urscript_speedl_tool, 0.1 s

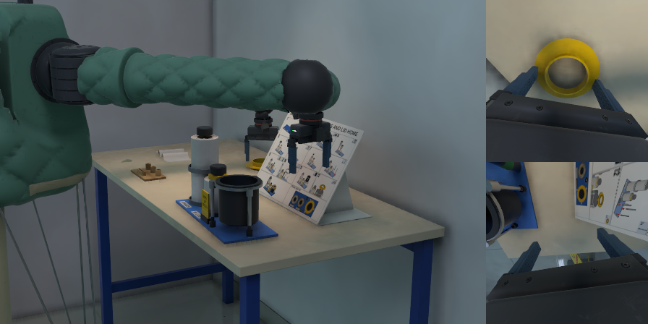R 187 516 2024, 0 100 0, 82 0 58, 110. L 76 663 2711, 0 100 0, -99 0 16, 105. Base. Camera 697, 0 24 97, 100 0 0

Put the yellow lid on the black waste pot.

speedl(in_tool([0.000, 0.000, 0.000, 0.00, 0.00, 0.00]), a=5) # right
rq_move(1) # right
speedl(in_tool([0.002, -0.003, 0.015, -0.04, -0.05, 0.07]), a=5) # left
rq_move(11) # left
set_base([0.000, 0.000, 0.00])
